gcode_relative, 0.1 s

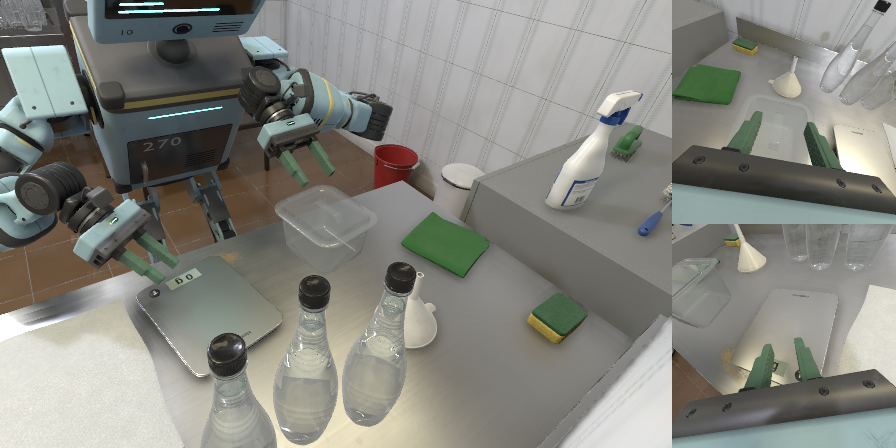R 548 -181 75, 63 52 -57, 64 -77 0, 30. L 544 122 175, 85 13 -51, 16 -99 1, 59. Camera 1078 -260 566, -61 51 -61, 58 81 9

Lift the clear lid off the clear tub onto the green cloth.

T1 G91 G1 X4.1 Y11.9 Z-1.1 A0.1 B-0.2 C3.8 S38.7
T2 G91 G1 X-0.3 Y0.1 Z0.2
